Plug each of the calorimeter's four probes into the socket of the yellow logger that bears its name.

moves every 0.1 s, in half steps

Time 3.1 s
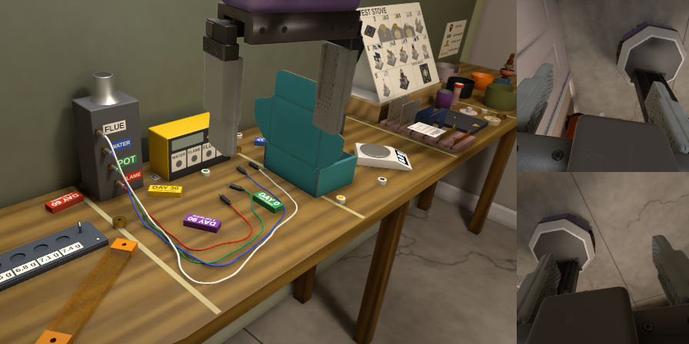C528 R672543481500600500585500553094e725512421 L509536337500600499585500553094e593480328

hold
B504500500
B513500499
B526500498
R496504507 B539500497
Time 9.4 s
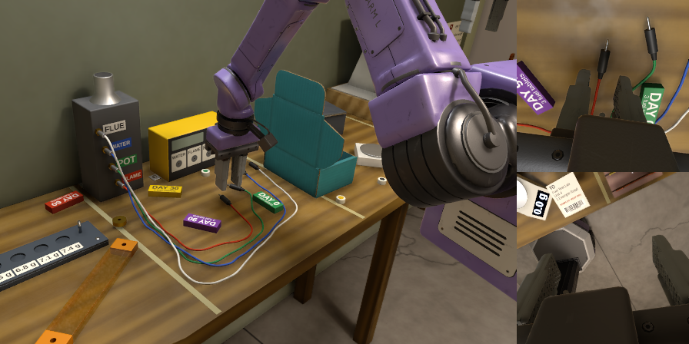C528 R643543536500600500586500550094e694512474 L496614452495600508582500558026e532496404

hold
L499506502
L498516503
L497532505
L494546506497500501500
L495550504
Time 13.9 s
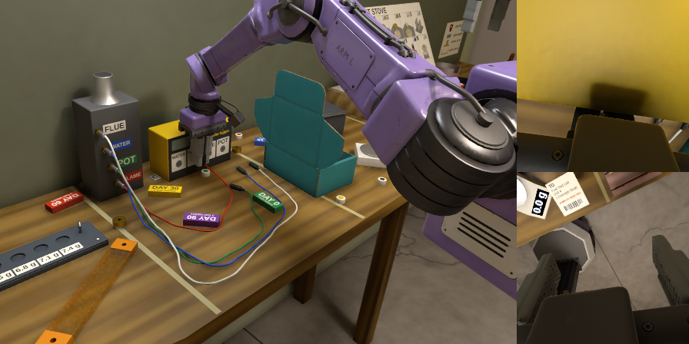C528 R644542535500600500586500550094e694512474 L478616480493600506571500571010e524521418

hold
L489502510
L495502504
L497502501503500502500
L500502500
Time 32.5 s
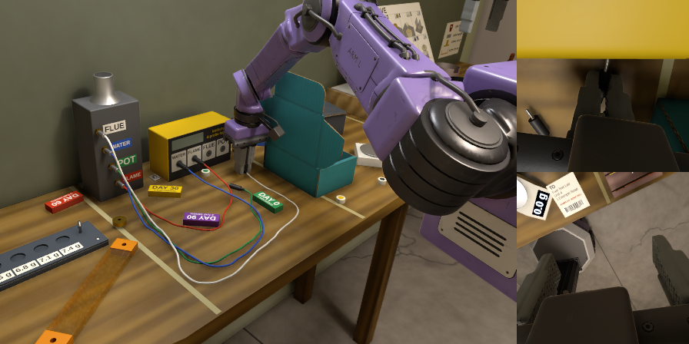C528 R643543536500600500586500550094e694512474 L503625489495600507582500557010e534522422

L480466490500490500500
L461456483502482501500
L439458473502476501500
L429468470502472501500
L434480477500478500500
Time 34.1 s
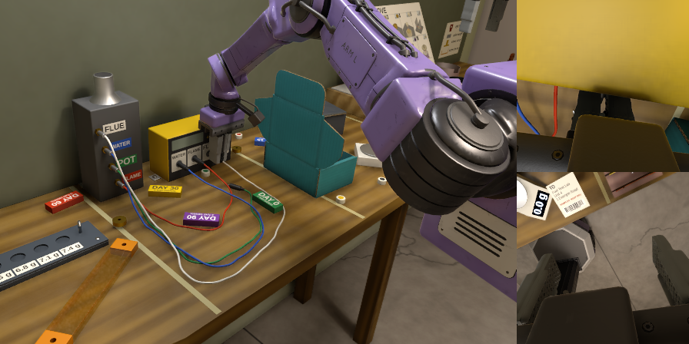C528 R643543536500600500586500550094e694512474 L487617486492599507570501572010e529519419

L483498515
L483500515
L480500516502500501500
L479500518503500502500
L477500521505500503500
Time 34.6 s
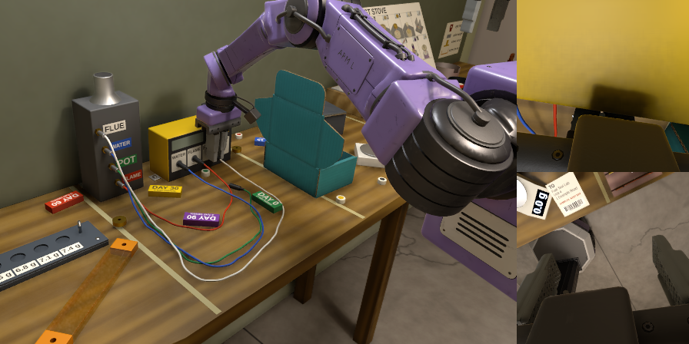C528 R643542535500600500586500550094e694512474 L486617487493600506570500571010e527523420

L474500522
L474500522
hold
hold
L484500514
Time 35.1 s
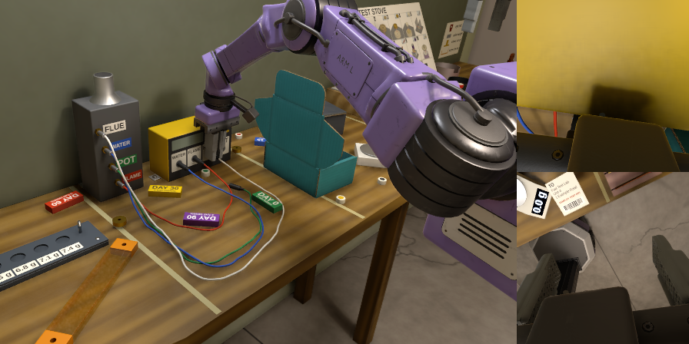C528 R644542535499600500586500550094e694512474 L485617488494600506570500571010e526526420

L490500508504498505500
L493500503
L497500501502498504500
L498500499
L501500498
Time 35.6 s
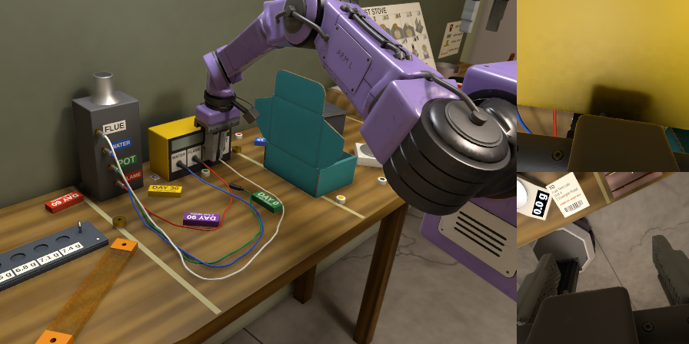C528 R643543536500600500586500550094e694512474 L485617488492599507570500571010e527523420

hold
L501500498500500500500
hold
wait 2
L501500498500500500516
hold
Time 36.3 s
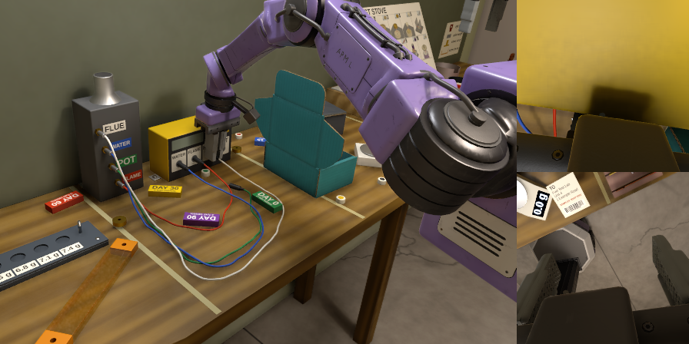C528 R643543536500600500586500550094e694512474 L485617488492599507570500571016e527523420

hold
hold
L500498500
L502490497
L508482491500500500494
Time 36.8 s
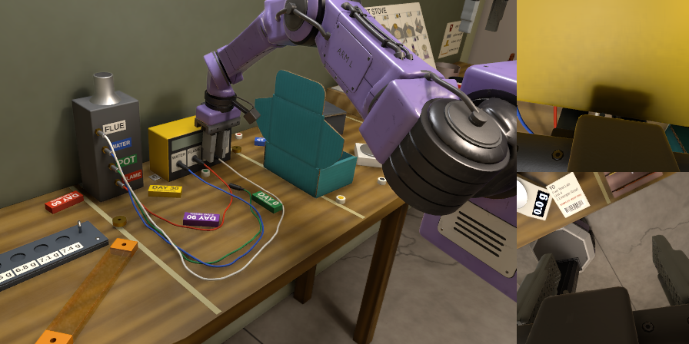C528 R643543536500600500586500550094e694512474 L485616488492599507570500571026e527522420

L519474474500498500500
L534472453499494497500
L550478428499490497500
L562486409499488497500
L565500404499486497500
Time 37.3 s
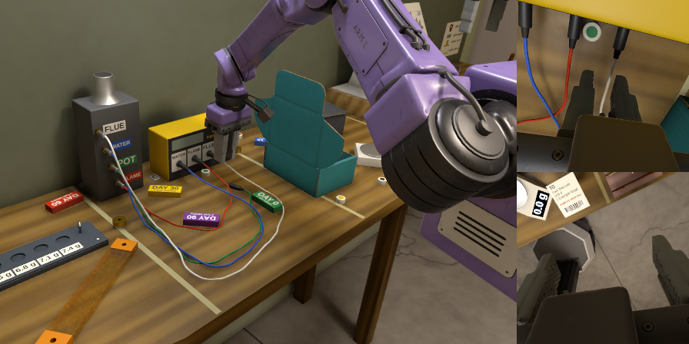C528 R643543536500600500586500550094e694512474 L493612477493599507567500575020e532510416

L562508409497488498500
L547516430497490498500
L533518452
hold
L507508488
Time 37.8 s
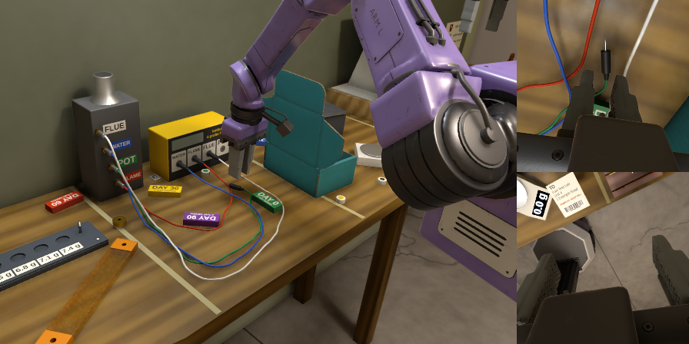C528 R643543536500600500586500550094e694512474 L501615466493600506562500578020e538502412

hold
hold
hold
L499506502500496500500
L497514505500492500500
L493530507500486500500
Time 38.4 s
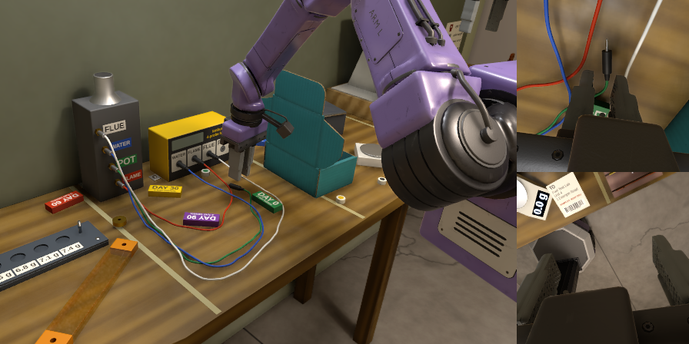C528 R643543536500600500586500550094e694512474 L501616466493600505561500579020e538502412

L492542509500482500500
L493548507500484500500
L494546506500488500500
L496536502
L499526502
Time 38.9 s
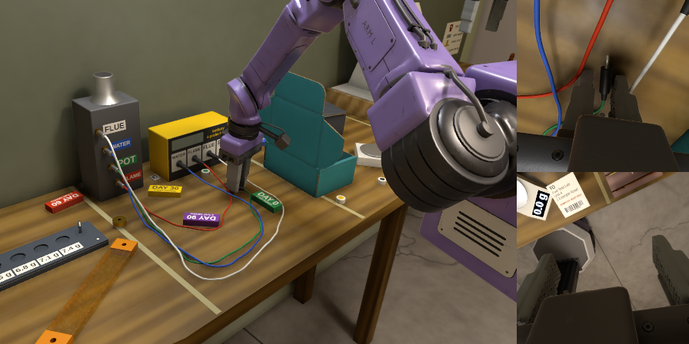C528 R643543536500600500586500550094e694512474 L500624467493600504554500584020e537508416

L500514500
hold
hold
L500502500500500500480
hold
hold
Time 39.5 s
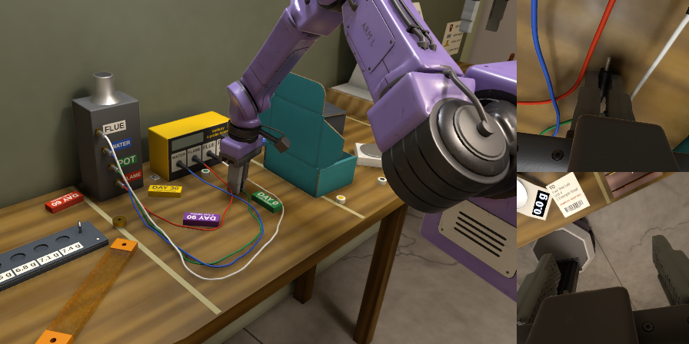C528 R643543536500600500586500550094e694512474 L500625467493600504554500584010e536510417

hold
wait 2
L500492500
L501478498
L500452500500504500500
L500430504500510500500
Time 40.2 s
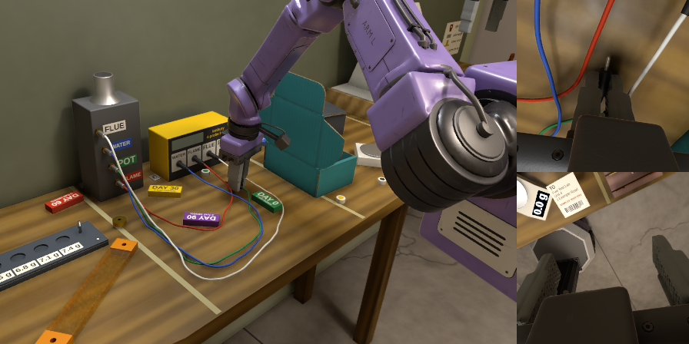C528 R643543536500600500586500550094e694512474 L500623467493600505554500584010e537508416

L499424532500514500500
L497430564500518500500
L495454598500520500500
L493478616500522500500
L489508611500522500500
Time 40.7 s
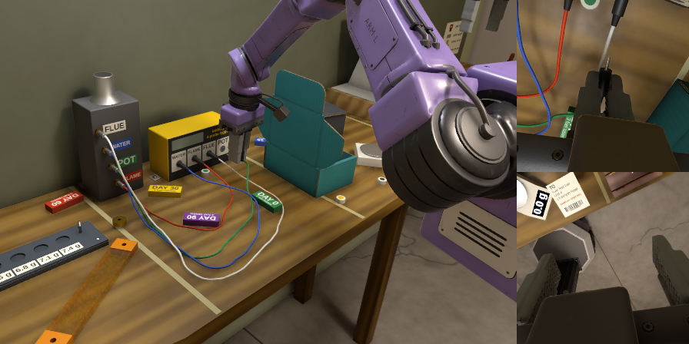C528 R643542536500600500586500550094e694512474 L499611479493600505563500578010e537508416

L485526595502518501500
L484536563502514501500
L485534538
L491524518
hold
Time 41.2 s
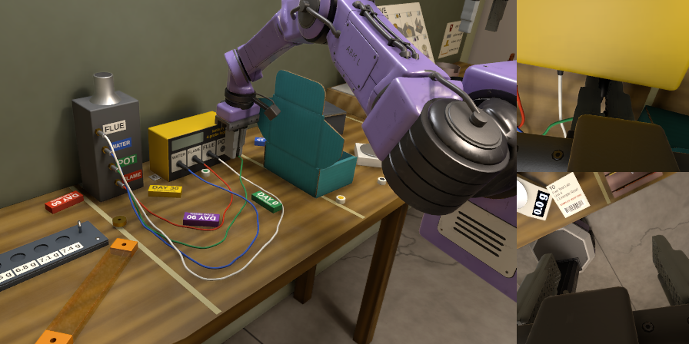C528 R643543536500600500586500550094e694512474 L496617492494600505570500572010e532522422

hold
hold
hold
L496500502502502501500
L494500506
L491500511
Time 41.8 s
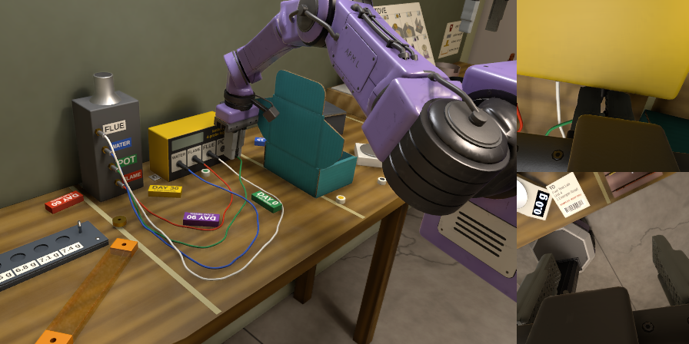C528 R643543536500600500586500550094e694512474 L496617492493600507570500571010e532523422

L488500511
L486500515
L483498515
L481500519502500501500
L478500519
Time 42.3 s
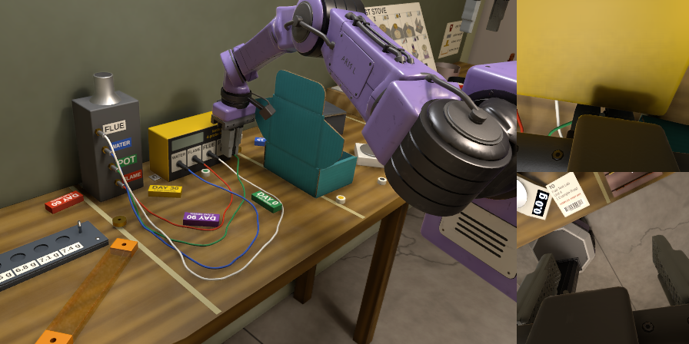C528 R643542536500600500586500550094e694512474 L494617495494600506570500571010e531527423

L478502519503500502500
L476502523505500503500
L473502523
L473502523507500504500
L477502521
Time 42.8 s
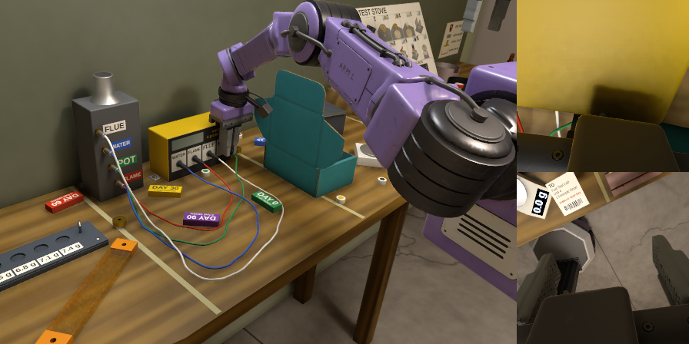C528 R644542535500600500586500550094e694512474 L493617495494600506571500571010e529530423

hold
L483502515
L488502511505500503500
L491502506
L496502502502500504500
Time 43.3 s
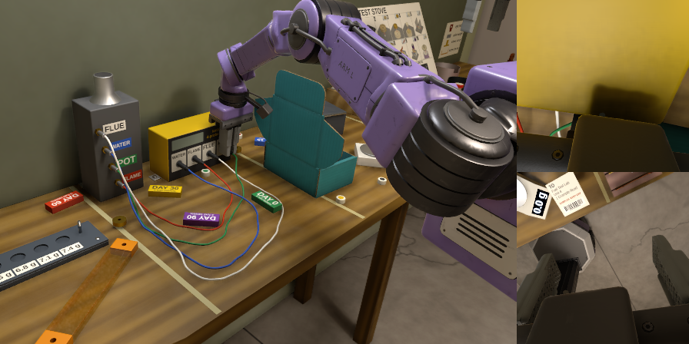C528 R643542535500600500586500550094e694512474 L493617495494600507571499571010e529529423

L497502501
L500500500501498503500
hold
hold
hold
hold
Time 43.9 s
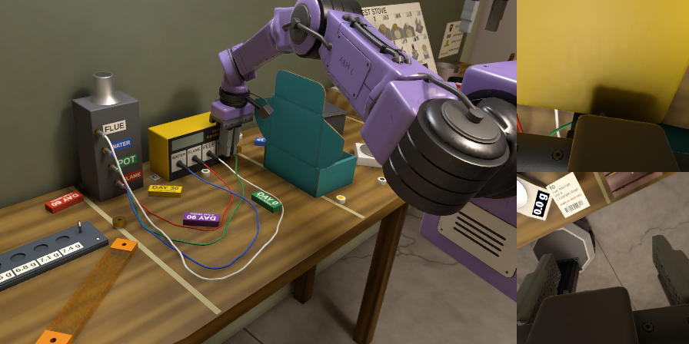C528 R643543536500600500586500550094e694512474 L493617495493600507570500571010e530527423

L500500500500500500516
hold
hold
hold
L501496498
L502488497
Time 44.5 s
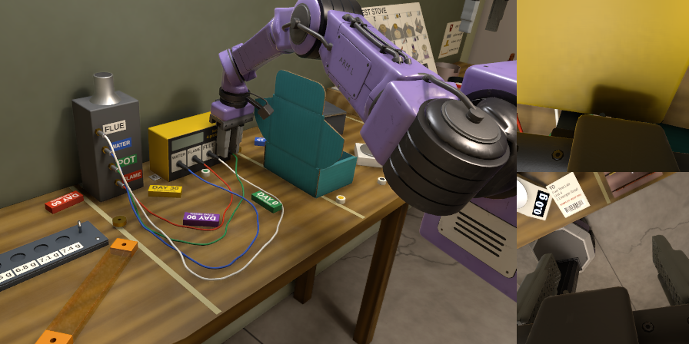C528 R643543536500600500586500550094e694512474 L493617495493600507570500571026e530527423

L506472490
L512454477
L518444452500500500524e529412473
L525442423e536392461
L530448401e539382449
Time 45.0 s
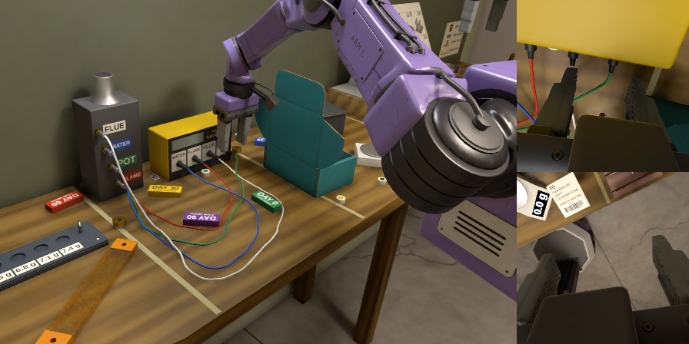C528 R643543536500600500586500550094e694512474 L496608488493599507570500571050e533516420

L531452387e538386439
L531458387e536398435
L529464395e532414438
L524470413e526434448
L519478436e518454460
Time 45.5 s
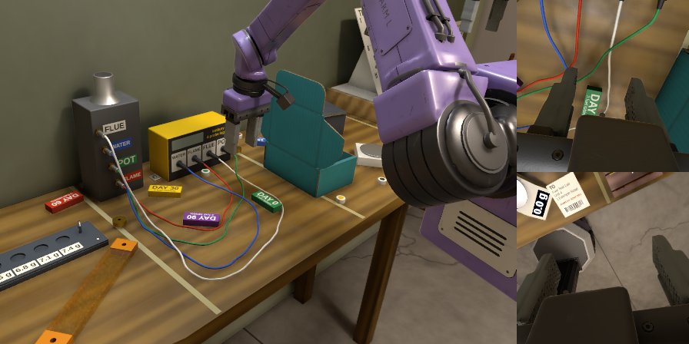C528 R643543536500600500586500550094e694512474 L501601468493599507570500571050e540497408

L511486460e512472474
Le506488487
hold
hold
hold
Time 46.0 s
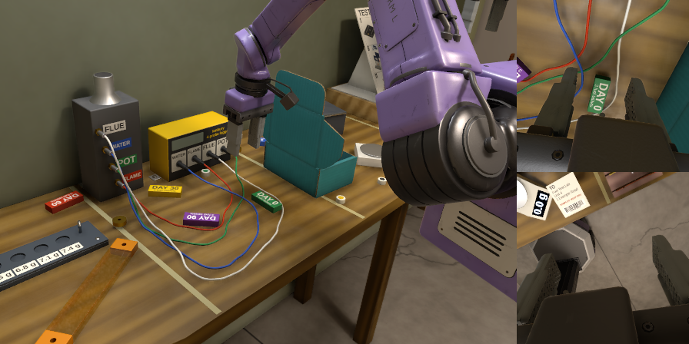C528 R643543536500600500586500550094e694512474 L502599465493600507570500571050e542493405

hold
L501500498
hold
hold
L500500500
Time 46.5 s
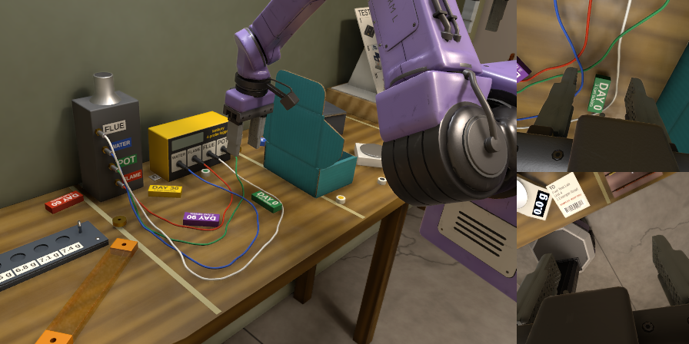C528 R643543536500600500586500550094e694512474 L502599465493600507570500571050e542493405

done
